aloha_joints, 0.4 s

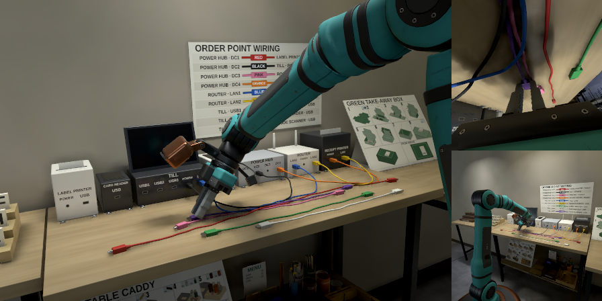R joints -8 9 108 39 66 -105, 696 216 21, -6 57 -82, -100 -9 1, 16. Camera -97 413 330, 93 -32 -19, -34 -94 -5
[-0.135, 0.166, 1.883, 0.677, 1.161, -1.824, 0.14]

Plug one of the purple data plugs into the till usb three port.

[-0.142, 0.127, 1.834, 0.673, 1.089, -1.582, 0.00]
